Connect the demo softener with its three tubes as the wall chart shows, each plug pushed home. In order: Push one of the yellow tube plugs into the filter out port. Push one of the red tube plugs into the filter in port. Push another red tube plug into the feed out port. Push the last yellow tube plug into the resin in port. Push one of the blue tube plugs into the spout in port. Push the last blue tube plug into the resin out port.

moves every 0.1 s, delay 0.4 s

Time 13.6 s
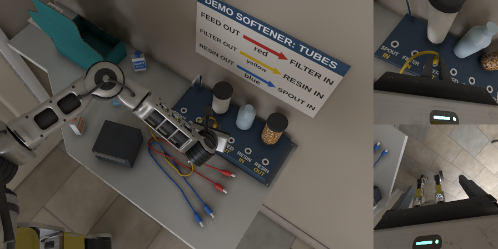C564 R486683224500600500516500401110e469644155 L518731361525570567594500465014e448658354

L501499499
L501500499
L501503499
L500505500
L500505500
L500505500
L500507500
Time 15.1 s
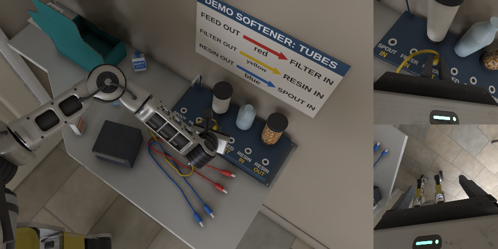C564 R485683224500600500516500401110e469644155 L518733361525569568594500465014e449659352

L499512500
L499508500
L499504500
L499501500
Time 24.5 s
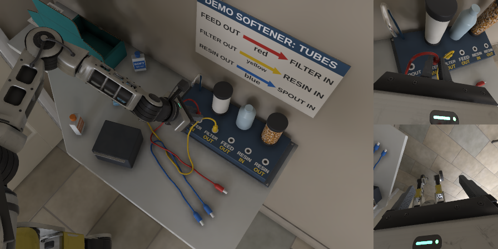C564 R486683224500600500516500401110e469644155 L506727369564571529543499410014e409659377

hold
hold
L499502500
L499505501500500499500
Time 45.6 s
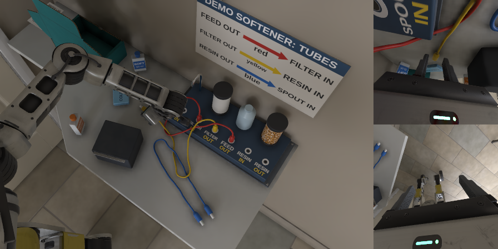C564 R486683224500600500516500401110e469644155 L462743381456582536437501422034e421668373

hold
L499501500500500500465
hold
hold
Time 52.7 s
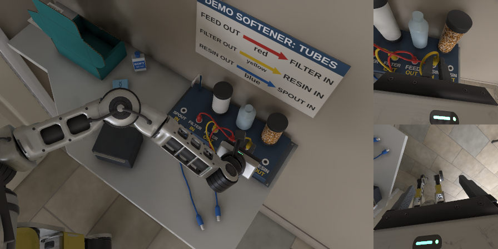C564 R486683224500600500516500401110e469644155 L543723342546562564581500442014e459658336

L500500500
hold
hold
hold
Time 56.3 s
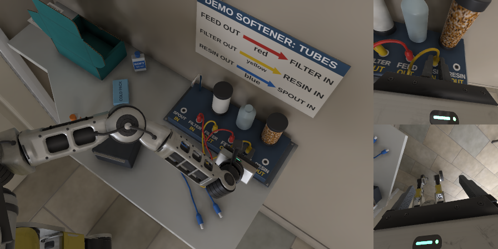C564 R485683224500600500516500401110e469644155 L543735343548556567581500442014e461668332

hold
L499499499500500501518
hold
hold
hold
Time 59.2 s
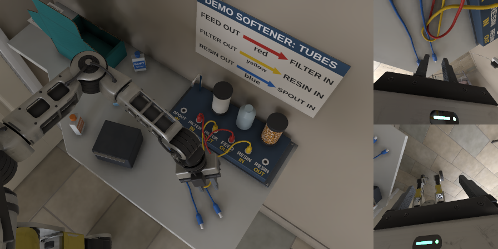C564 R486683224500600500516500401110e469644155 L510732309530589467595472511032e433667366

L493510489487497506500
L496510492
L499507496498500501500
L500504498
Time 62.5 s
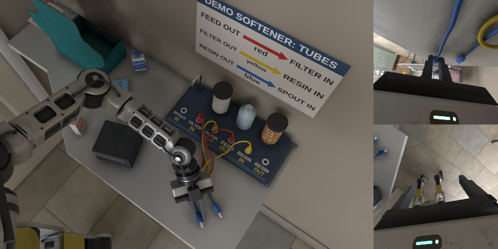C564 R486683224500600500516500401110e469644155 L504741294522574437596496529014e433677365

L479486551528510494500
L479486552528510495500
L480487553528510497500
L483488554528510498500
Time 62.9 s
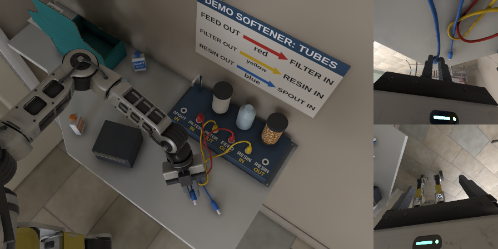C564 R486683224500600500516500401110e469644155 L498734312525589463597479513014e425665372

L486489554528510498500e480493506
L490490555529509499500e485495504
L495492556530508500500e491496502
L501495555529507501500
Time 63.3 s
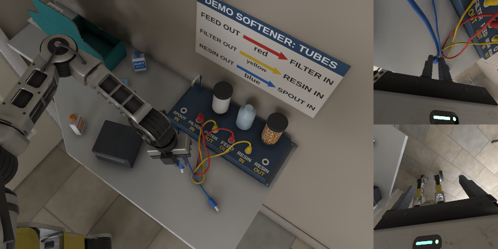C564 R486683224500600500516500401110e469644155 L489728334529596497595471488014e414660376

L509499552528506502500
L513503548527505503500
L514509537522504503500
L512514524515502502500
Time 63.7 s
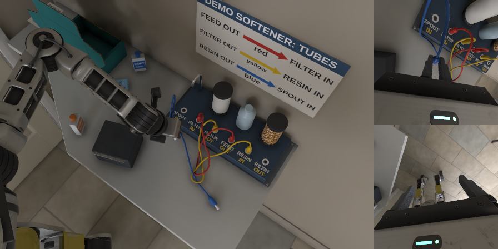C564 R486683224500600500516500401110e469644155 L486724358532589533591480464014e409659377

L507515512507501501500
L502512504502501500500
L500506501
hold
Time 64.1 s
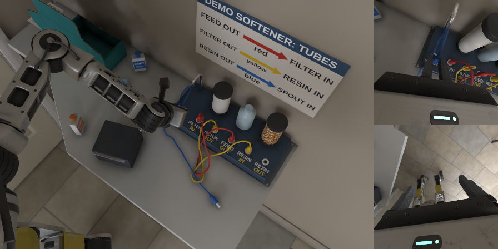C564 R486683224500600500516500401110e469644155 L491726376532573560589498455014e415661376

L500501500
hold
hold
hold
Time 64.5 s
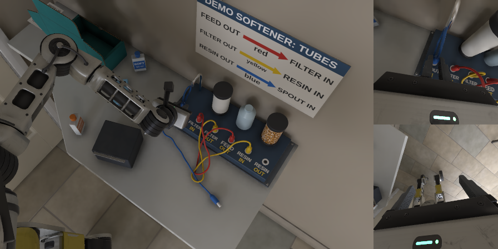C564 R486683224500600500516500401110e469644155 L492730378533571563589500454014e416662375

L501502500501500500500
L501503501
L501504501501500500500
L500504500
L500505500
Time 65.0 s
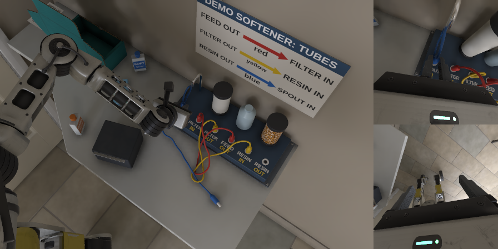C564 R486683224500600500516500401110e469644155 L493731378533571563589500454014e417662375

L500505500
L500506500
L500507500
hold
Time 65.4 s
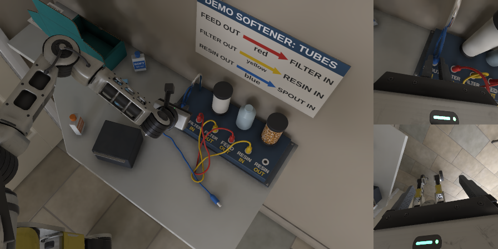C564 R486683224500600500516500401110e469644155 L493732379533570563589500454014e418662375

hold
hold
L500507500
L500511500499500500500
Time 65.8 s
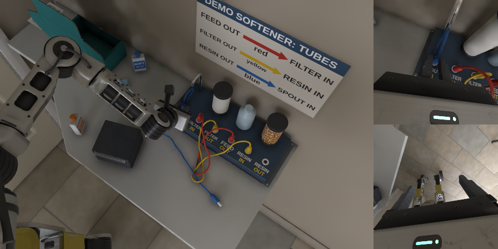C564 R486683224500600500516500401110e469644155 L493734379533570564589500454014e418663375

L500514500
L500516500498500501500
L500513500
L500512500
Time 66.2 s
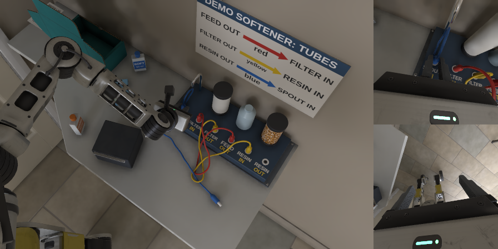C564 R485683223500600500516500401110e469644155 L493734379533569564589500454014e418664374

L500508500
L500504500
L500501500
L500500500
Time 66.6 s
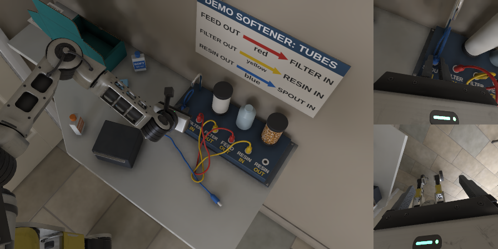C564 R485683223500600500516500401110e469644155 L493735379533568565589500454014e419664374

L500499500
L500499499500500500500
hold
hold
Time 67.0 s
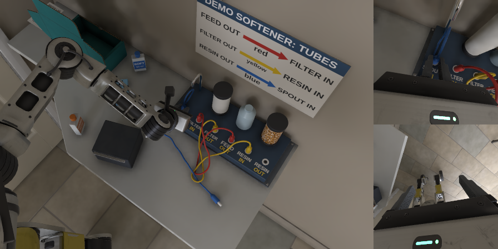C564 R486683224500600500516500401110e469644155 L493735379533570564589500454014e419664374

L500499500500500500517
hold
hold
hold
L499500499
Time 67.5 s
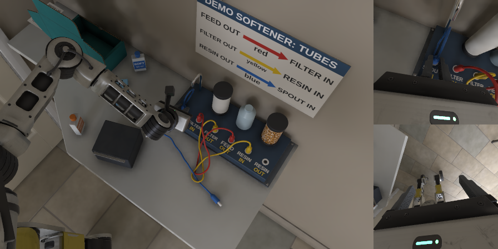C564 R486683224500600500516500401110e469644155 L493735379533570564589500454015e418664374

L498497497
L497492493
L494486488500500500503e500493501
L492481482
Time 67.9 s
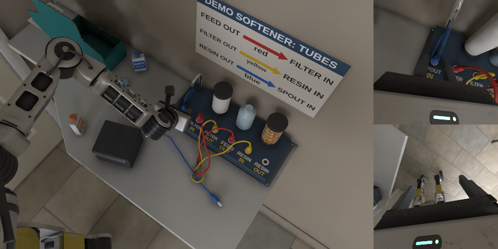C564 R486683224500600500516500401110e469644155 L493735379533570564589500454031e418664375

L492479478498499499500
L494481476495498498500
L500489474489496496500
L505498471483493494500
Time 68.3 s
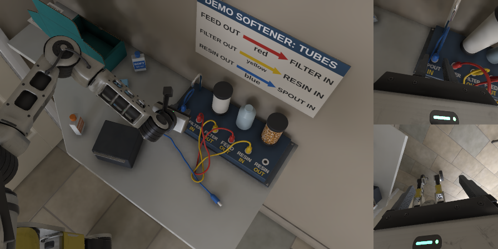C564 R486683224500600500516500401110e469644155 L491731375533570564589500454034e417661375

L510504469478491492500
L513507468475489492500
L513507469473488493500
L513507470473487493500
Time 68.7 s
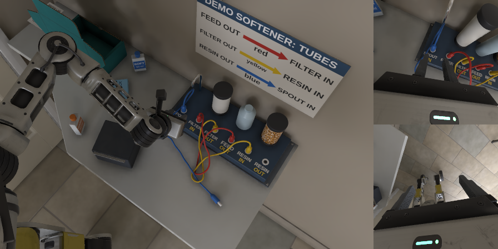C564 R486683224500600500516500401110e469644155 L489724364534575556591491459034e417660375

L512506472473487494500
L511506472473487495500
L511505474473486495500e498503501
L511505474474486496500
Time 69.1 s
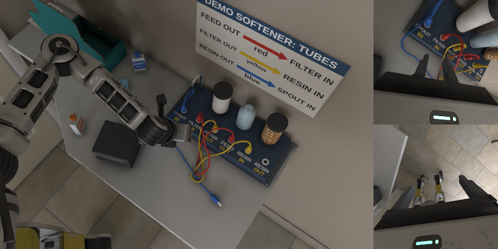C564 R486683224500600500516500401110e469644155 L495727350535588531593469482034e419661374

L512504474474486497500
L512504474473486498500
L512504474472487498500
L512504473472488499500
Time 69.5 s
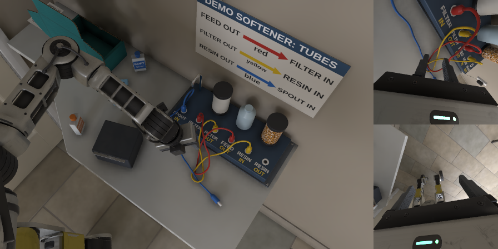C564 R486683224500600500516500401110e469644155 L499729338539592502591462517034e418663374

L512504472473489500500
L512505472474490501500
L511508476478492501500
L510511481483494501500
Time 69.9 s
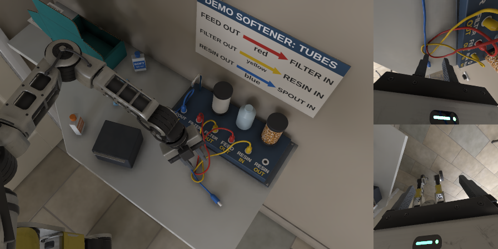C564 R486683224500600500516500401110e469644155 L505731327543586474583473549034e419668374

L507511487490497501500
L504509493
L501505498
L500502499
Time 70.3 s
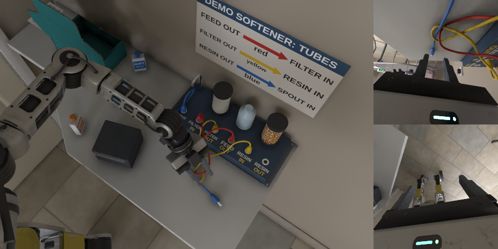C564 R486683224500600500516500401110e469644155 L509733317547575453576493565034e421673373

hold
hold
hold
L502504497497501498500
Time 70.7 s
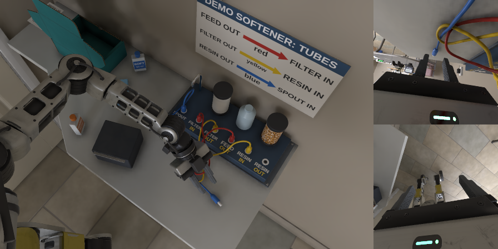C564 R486683224500600500516500401110e469644155 L511737313547571448574500567034e423676371

L504509494495502497500
L507514491495501497500
L510515489496501497500
L510514488
L508511490e511505492
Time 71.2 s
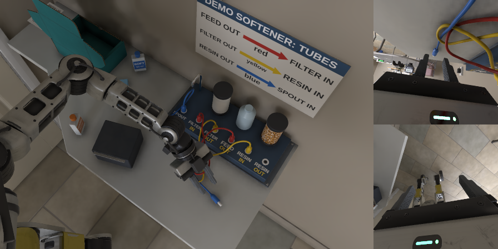C564 R486683224500600500516500401110e469644155 L512738312548569445575500566034e423679370

L505507494500500499500e508501495
L503504497e505501497
Le501501499
L501501499
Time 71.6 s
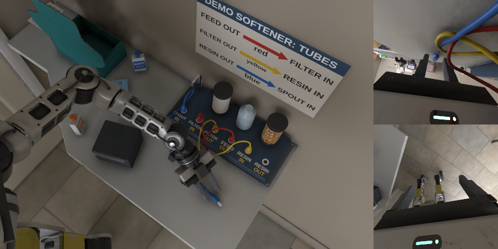C564 R486683224500600500516500401110e469644155 L515744308549565442576501565034e426683367

hold
L501501499500500500465
hold
hold
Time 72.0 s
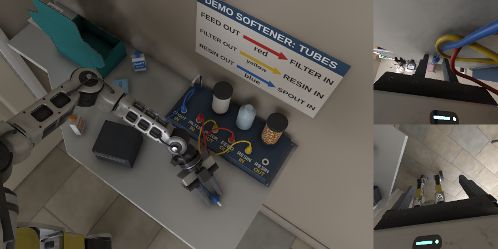C564 R486683224500600500516500401110e469644155 L517746306550564442576500565034e428684366

hold
hold
hold
L500496500
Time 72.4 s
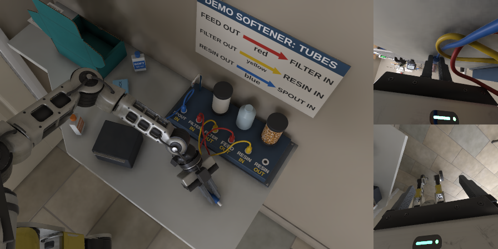C564 R486683224500600500516500401110e469644155 L517746306550564442576500565014e428684366

L500490500501500500500
L503481502506502498500
L505476504511504496500
L509474507517507495500
L512477509523509494500
L515481510526510493500
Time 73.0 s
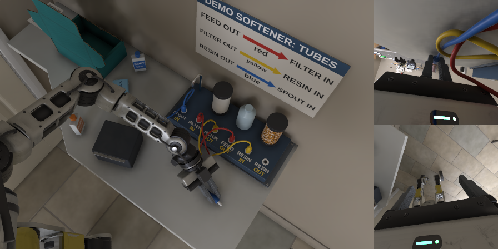C564 R486683224500600500516500401110e469644155 L517744306550564442576500565014e428682366

L517485511526511493500
L518488513526512494500
L519491514527513495500
L520493514527514496500
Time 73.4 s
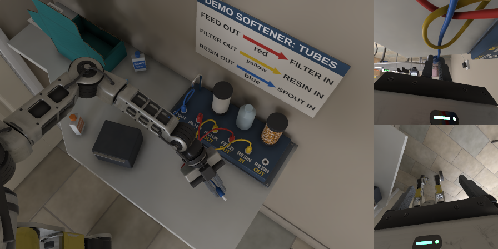C564 R486683224500600500516500401110e469644155 L521732309550575457582475552014e433670366

L520495514526514497500
L521497514526514498500
L521499514526514499500
L521499514526515499500
